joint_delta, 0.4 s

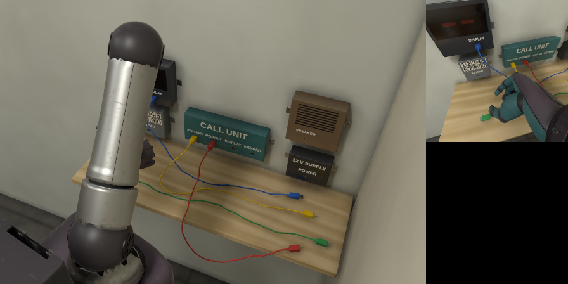R joints -16 42 25 135 26 -53 35, 417 270 140, 22 63 -74, 94 -34 0, 16, tips 15 25 124, 15 69 126, 7 43 74, -10 40 66, -22 40 59. Torso joints 792. Base. Camera -195 -396 990, 63 39 -67, 53 -85 1

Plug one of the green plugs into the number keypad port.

R636681461391041548521501t500499500i500500500m500500500r500500500l500500500 B500500500
